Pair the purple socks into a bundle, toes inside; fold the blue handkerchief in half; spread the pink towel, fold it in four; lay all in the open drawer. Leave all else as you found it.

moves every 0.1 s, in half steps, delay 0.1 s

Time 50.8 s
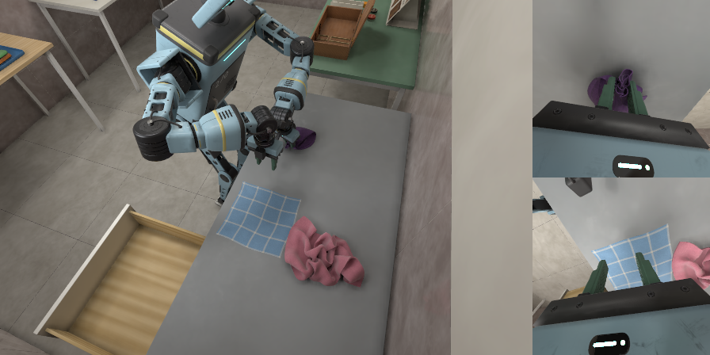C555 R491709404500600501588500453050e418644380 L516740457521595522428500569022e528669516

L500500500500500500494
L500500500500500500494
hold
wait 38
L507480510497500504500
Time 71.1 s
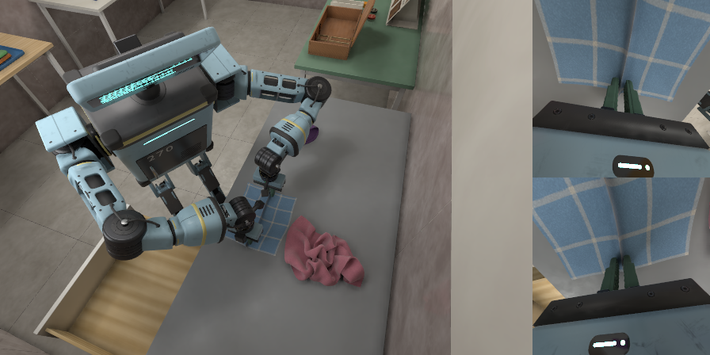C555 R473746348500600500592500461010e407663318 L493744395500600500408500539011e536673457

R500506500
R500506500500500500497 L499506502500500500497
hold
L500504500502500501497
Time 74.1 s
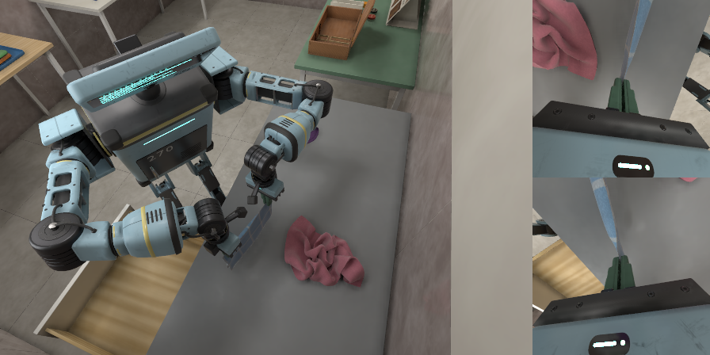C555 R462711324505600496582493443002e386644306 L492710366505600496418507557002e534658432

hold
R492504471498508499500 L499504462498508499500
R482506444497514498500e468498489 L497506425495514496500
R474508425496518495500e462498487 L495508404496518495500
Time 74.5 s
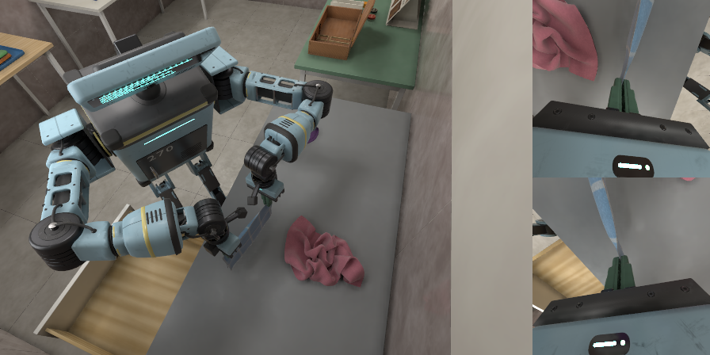C555 R462711322506600495581493441002e385644306 L492710363506600495419507559002e533658429

R473506422495520494500 L496508396495520494500
R473506422494520495500 L494508395494520495500
R473506422495520496500 L495508396494520495500
R473506422495520496500 L497506395492520494500
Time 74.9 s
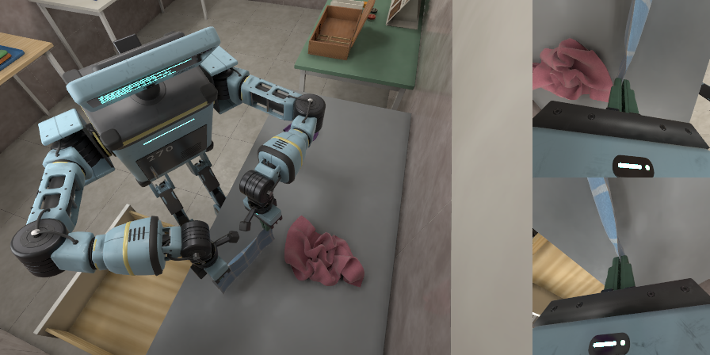C555 R456713305508599491571488431002e376644303 L491712342508599492429511569002e525659414

R473508422494518495500e470504493 L495506394492520494500e445498433
R473508422494518495500e472502494 L495508394494520495500e438498433
R473506422494520495500e475506494 L495506396494520495500e431502435
R474506428495520496500e478508496 L496506402494518495500e426506439
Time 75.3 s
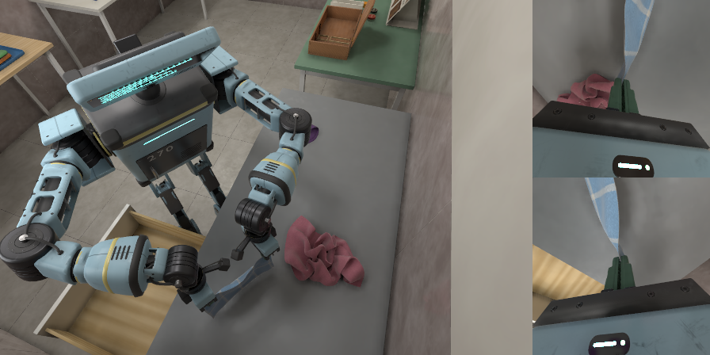C555 R451715288510598486560483422002e370646301 L490713319510599487440517578002e513659399

R476506432495518496500e482506497 L497506405494516495500e418504443
R479508442495514496500 L496508419494516495500
R481508456495512496500 L494508438494514495500
R482504464497512498500 L495506446495512496500
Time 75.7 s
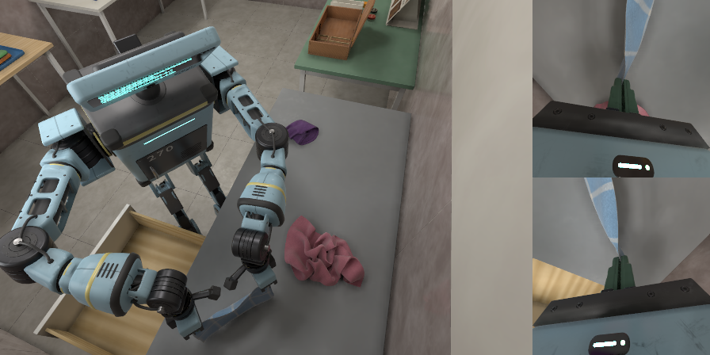C555 R446716274510598481549479416002e366648300 L489715299510598482451521585002e495660386

R482506474497510498500 L495506456495510496500
R481512498 L490512487
R480518523 L483516520
R483520540500500500500 L483520540
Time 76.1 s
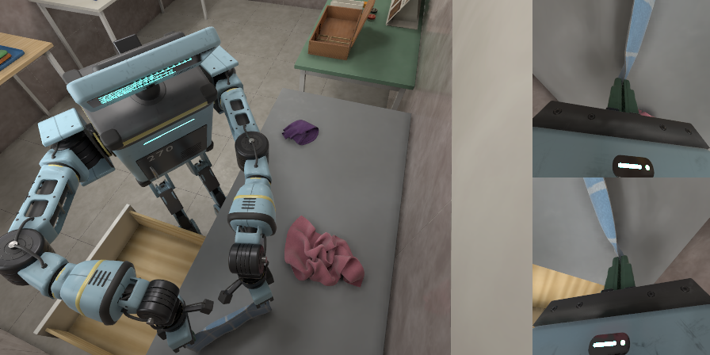C555 R442718269511597478543476413002e362649299 L487717291511597479457524587002e484662380

R477526550e471500498 L476526552
R470534563e468500499 L469534562
R467542567e468508499 L465542569e557514538
R467548570e474514498 L466548572e548516536
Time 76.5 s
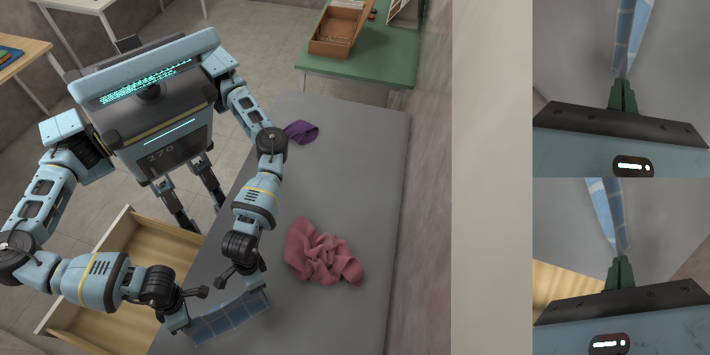C555 R436724279511597478543476413002e356649299 L482723302512597478457525587002e499665388

R468560566e481522498 L467558568e537524531
R471564558e488526499 L470564560
R480560543 L479560542
R488552526500500500512 L488552526502500501512
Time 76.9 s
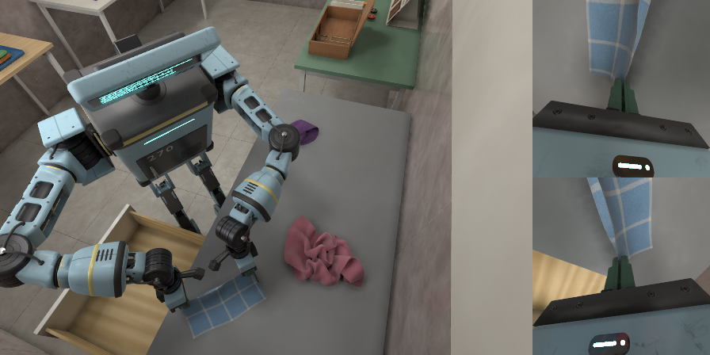C555 R429736293511597478543476413002e352654299 L475734316512597478457525587002e507669395

R494534515 L494534515
R496510509500500500524 L496510509500502500518
R496498509 L496498509
R496494509502500501500 L496494509502500501500
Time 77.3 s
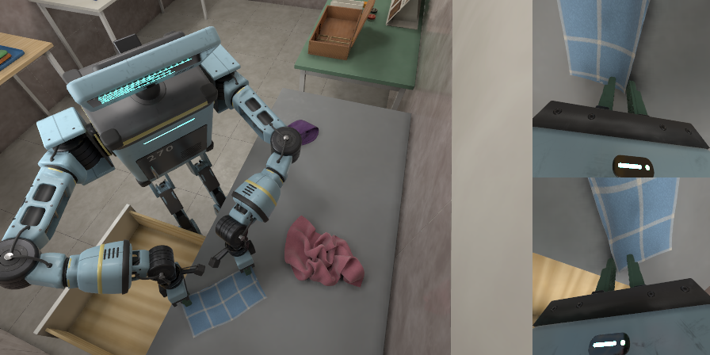C555 R428743298511597478543476413028e352657299 L473742320511597478457524587028e508673396

R497474508506500502500 L497474508505498504500
R497452508510500503500 L495452506509500504500
R494436511514500505500 L496436509514500505500
R494430511516500509500e493460502 L494430511517500508500
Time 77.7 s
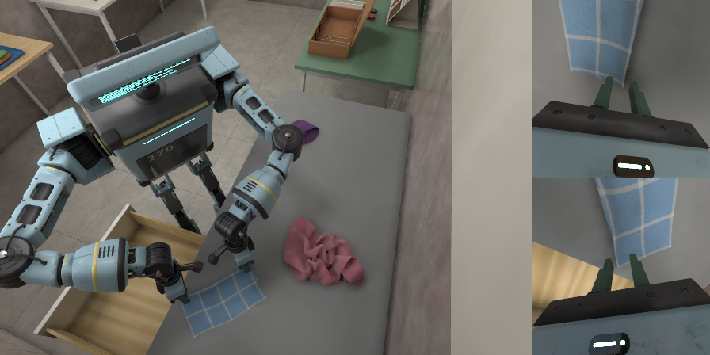C555 R427737299509598482543480412030e350655299 L473736322509598482457521588029e509671396

R496434509514500508500 L496432509514500508500
R497442508512500507500 L495442506512500507500
R496464505509500504500 L496464505
hold
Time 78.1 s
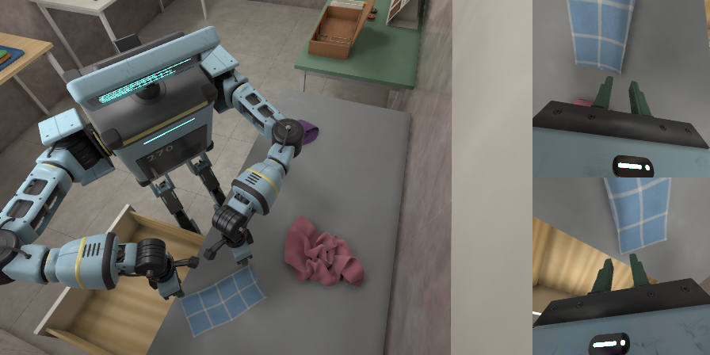C555 R426725301505599491544490411030e349648299 L472723324504599491456510589029e508664395

hold
hold
hold
L500500500502500501500
B500500507
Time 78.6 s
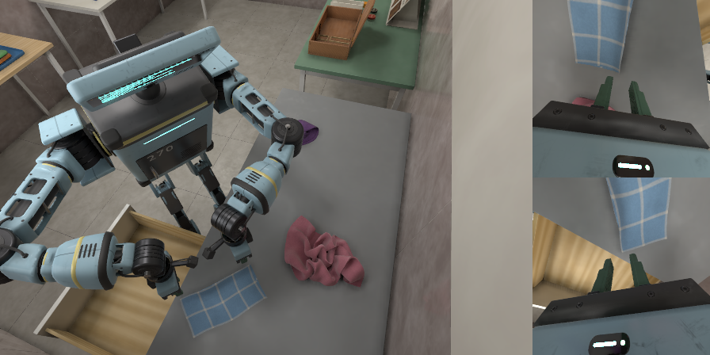C555 R425722302503600494544493410030e349647299 L471720325504600493456508590029e508663395

L500500500500500500500 B500500521
B501500538
B501501552
B501501561
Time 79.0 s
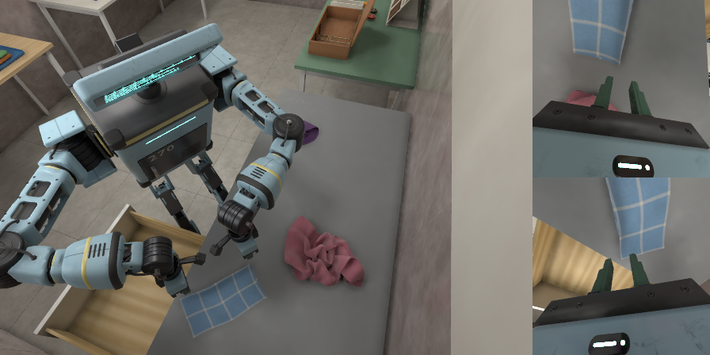C555 R433722304504600494549493413030e357647297 L477720329504600494451507587029e510663402

B501500568
B501500570
B501500569
B501500563
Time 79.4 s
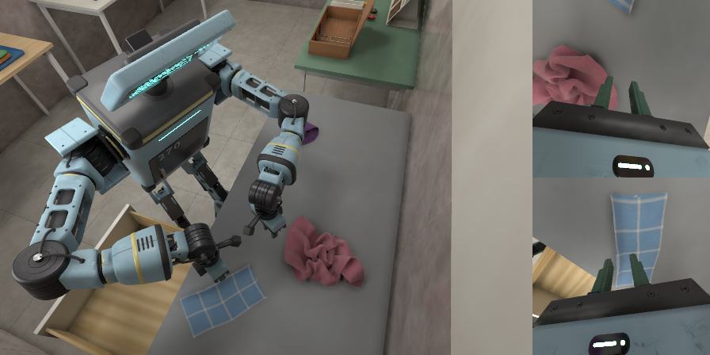C555 R458722313505600495565493424030e384647291 L496720347505600494435507575029e514663424

B501500553
B501500541
B501500526
hold
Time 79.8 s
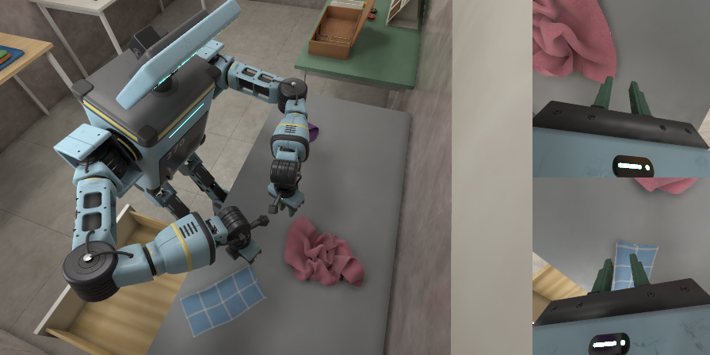C555 R477722325505600496577493436030e408647291 L509720364506600495423507564029e514663444

hold
hold
hold
hold
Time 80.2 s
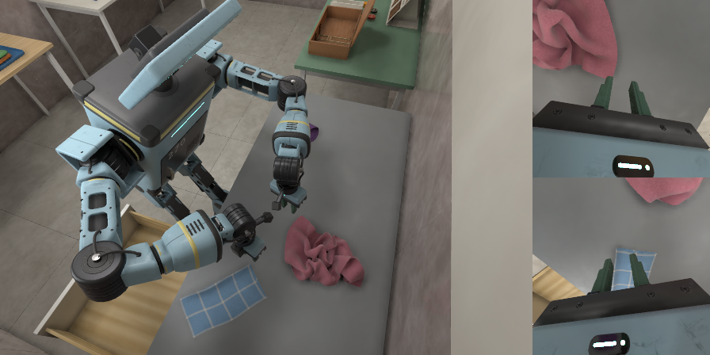C555 R478722326506600496578493437030e410647291 L510720366506600495422507562029e514663446

R505500502500498500503 L502500499500500500503
R527500504501486502500 L511500499501496502500
R554498508502472504503 L521500498502494504506
R574500511500464504500 L529500498502492504500
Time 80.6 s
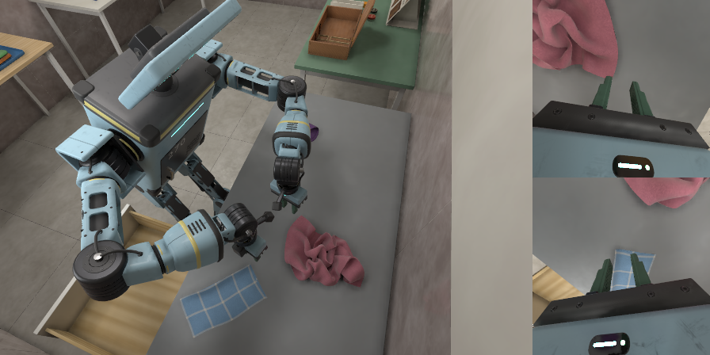C555 R481721326506600496580493441033e412648292 L511720366506600496422507562032e514663445

R583500512500458504504 L532500497502490504504
R583498512500456504500 L532500497502490504500
R583498512502456504504e574508549 L529502496504490503503
R581502512502458504500 L526504498504490503500
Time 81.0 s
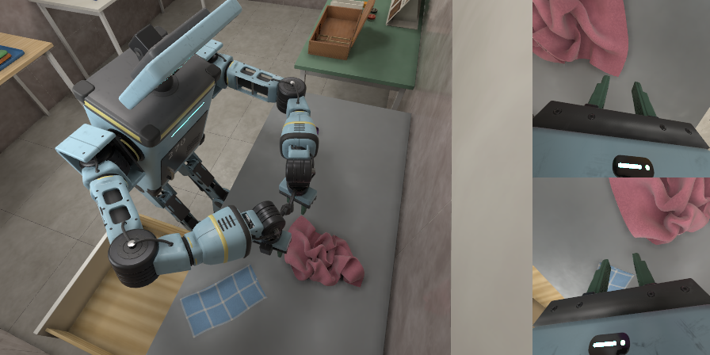C555 R498721329502600499594497467040e427650300 L518720365503600498417504556040e513664444

R573510509500460504500 L523510497502490504500
R553530506499472503500 L520530496502494504500
R531548504500486500500 L517546498501496502500
R513556500 L509554500
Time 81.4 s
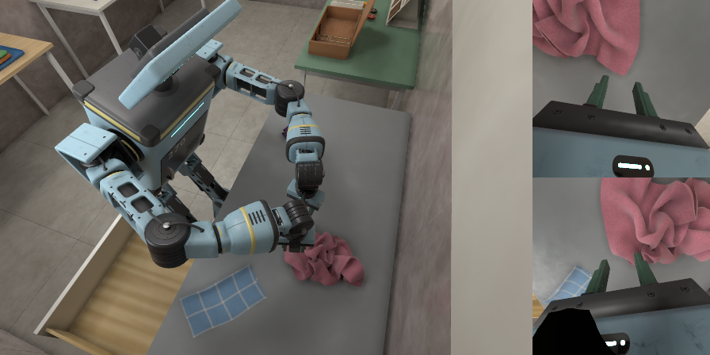C555 R512723331499600500600501493044e440654311 L523722365500600500414500551043e512665441

R504548500 L503548501
R500530500 L500530500
hold
hold
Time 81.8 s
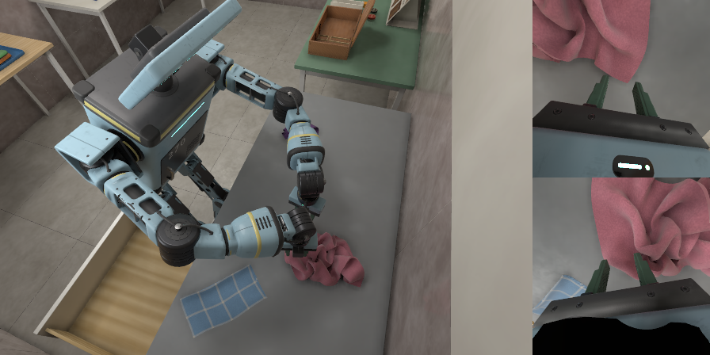C555 R515734331499600500600501496044e442660313 L524733365500600500413500550043e510671440

hold
hold
hold
R498512496 L501512497
R497534490499498498500 L503534494
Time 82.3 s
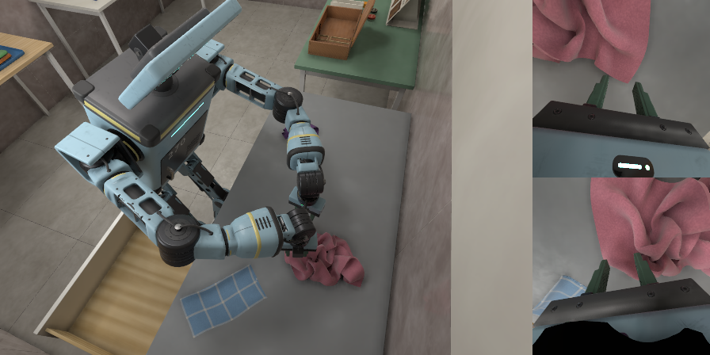C555 R515734331500600500600500496044e442660313 L524733364500600500413500550043e510671440

R497548486 L503550492
R501550488 L503550494
R501538493 L503538496
R499522498 L500520500
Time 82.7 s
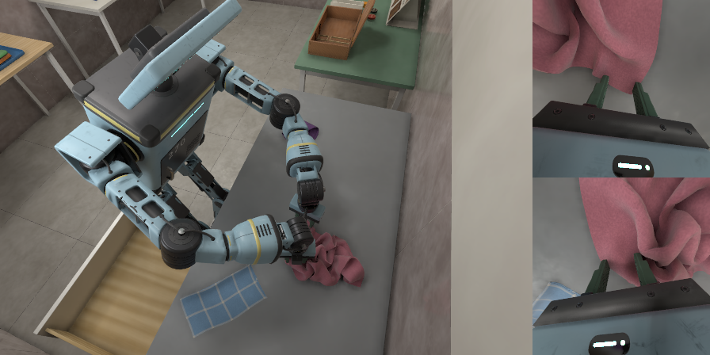C555 R514744329500600500600500497044e442665313 L525743363500600500413500550043e508675438

R500510500 L500510500
R500508500 L500510500
L500508500
hold
R500506500501500502494 L500506500500500500494
hold
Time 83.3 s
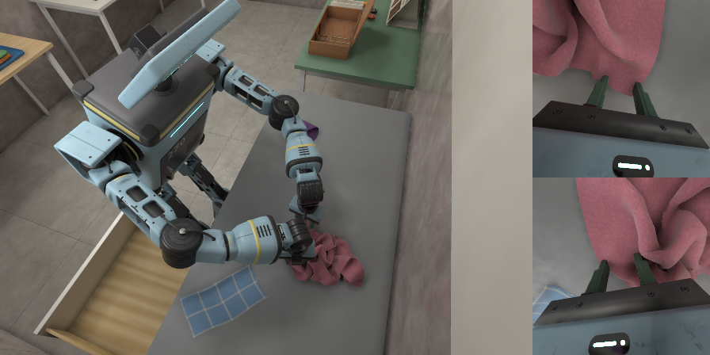C555 R514745329501600500600499497044e442667313 L525744363500600500413500550043e507677437

R500506500500500500494 L501506502500500500494
hold
R497508499500500500494 L503506501502500499494
hold
